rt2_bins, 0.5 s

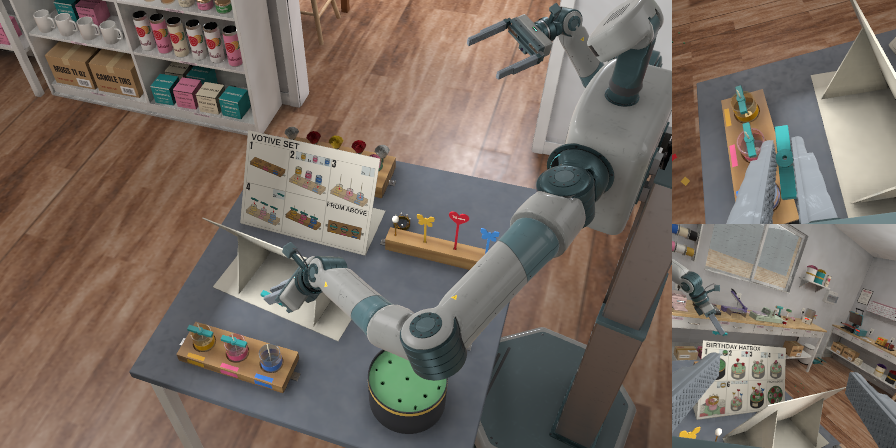R 440 -243 513, 53 84 -8, 84 -51 18, 128. L 633 546 263, 67 1 -75, 2 -100 1, 17. Base. Camera -85 1278 1634, 38 -55 -75, -86 -51 -6

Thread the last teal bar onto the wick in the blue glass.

0 128 128 128 128 128 128 0 130 162 58 128 128 153 255 128 128 128
